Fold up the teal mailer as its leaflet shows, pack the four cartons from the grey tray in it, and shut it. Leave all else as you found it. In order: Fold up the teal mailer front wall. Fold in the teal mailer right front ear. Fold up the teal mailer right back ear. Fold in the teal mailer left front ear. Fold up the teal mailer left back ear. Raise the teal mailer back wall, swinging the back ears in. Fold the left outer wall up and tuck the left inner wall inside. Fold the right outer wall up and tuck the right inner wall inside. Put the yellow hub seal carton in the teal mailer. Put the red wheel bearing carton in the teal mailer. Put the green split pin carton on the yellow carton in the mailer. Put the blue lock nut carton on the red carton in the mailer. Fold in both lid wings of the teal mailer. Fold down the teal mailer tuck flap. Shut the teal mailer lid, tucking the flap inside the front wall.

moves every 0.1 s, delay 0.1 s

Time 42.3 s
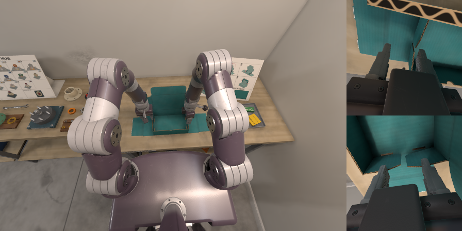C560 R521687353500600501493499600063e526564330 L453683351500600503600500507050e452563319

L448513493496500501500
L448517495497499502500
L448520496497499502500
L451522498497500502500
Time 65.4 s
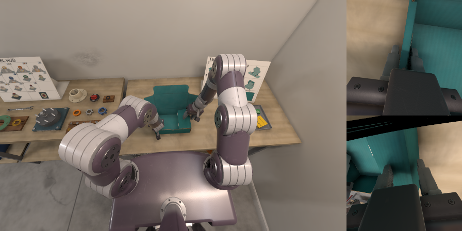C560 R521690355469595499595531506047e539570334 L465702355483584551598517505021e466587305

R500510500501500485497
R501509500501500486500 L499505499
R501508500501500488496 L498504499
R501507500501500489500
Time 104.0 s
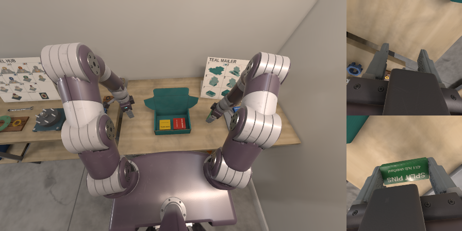C560 R555682353480597513551499586083e561562321 L433664352500600500536500407056e439549312

R437499494499485501500
R437500495499486501500
R437499496500486501500e459500505 Le500500500
R437499496501486501500e458502503
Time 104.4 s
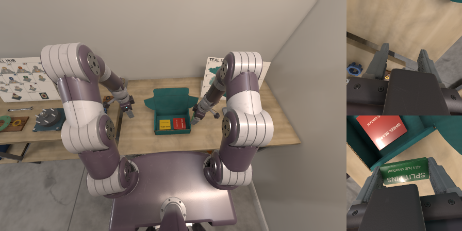C560 R528682351478597507531500595083e543561322 L433664352500600500536500407056e439549312

R437499496500486501500e459503502 Le500502500
R437499495500486501500e459505499
R437499495500485501500e460505499 Le500502500
R437499496500485502500e477503499 Le499499503
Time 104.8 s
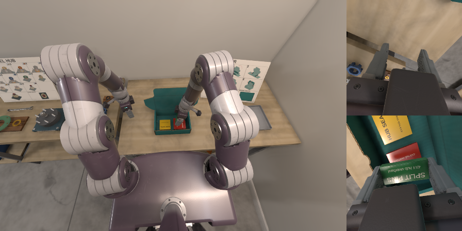C560 R501682349477597503510500599083e525561323 L433664351500600500536500407056e439549312

R442499496500487502500e465508497 Le499499502
R463499497500492501500
hold
R498498500
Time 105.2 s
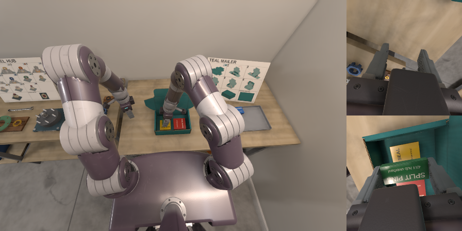C560 R483683348477597498495500600083e512565322 L433665352500600500536500407056e440550312

hold
hold
hold
R501500500
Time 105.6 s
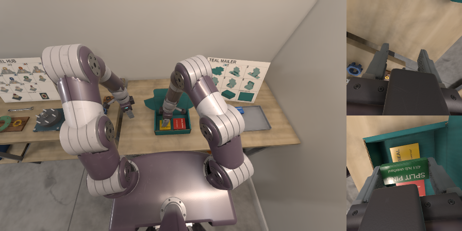C560 R482683348476597498495500600083e511565322 L433665352500600500536500407056e439550312

hold
R501499500
hold
R501499499
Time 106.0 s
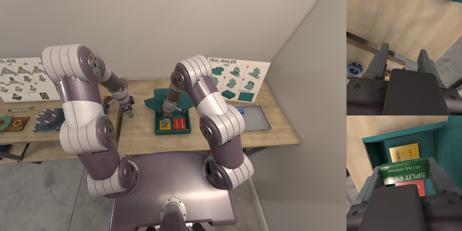C560 R482683349476597498495500600083e511565322 L433665352500600500536500407056e439550312

hold
R501509499
R502525499501500500500
R502534499
R501533499
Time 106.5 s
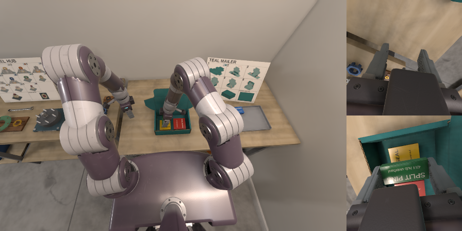C560 R482688349476597499495500600083e510569324 L433665352500600500536500407056e439550312

R501526499
R501518499
R501510499500500500511
hold
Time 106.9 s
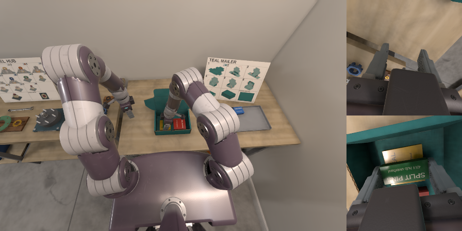C560 R483700348476597499495500600083e509580327 L433665351500600500536500407056e439550312

hold
hold
hold
hold
R501477499
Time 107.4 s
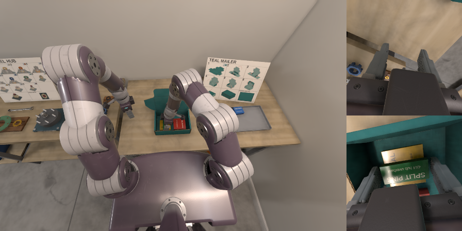C560 R483701348476597499495500600094e509580327 L433665351500600500536500407056e439550312

R502457499
R507458498500502499500
R516469499500505499500
R537483501499510499500
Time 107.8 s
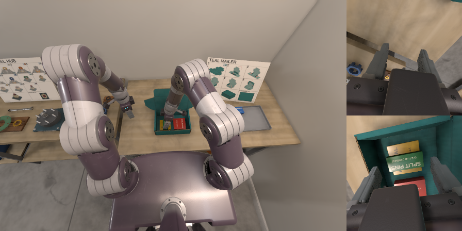C560 R485687348476597500497500600094e511569324 L433665352500600500536500407056e439550312

R557493503498515498500
R566498504498517497500
R568499503498517497496
R569500502498517497500
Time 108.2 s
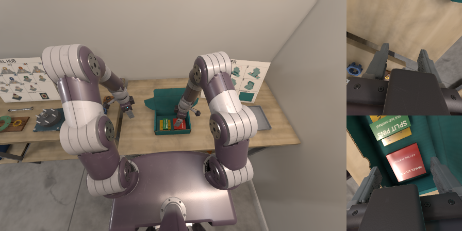C560 R508684350479598502519502598094e524563324 L433665352500600500536500407056e439550312

R568500502498518497495
R568500502498518497500e542497508 Le500501500
R568499503498518496500
R567500504497518496500
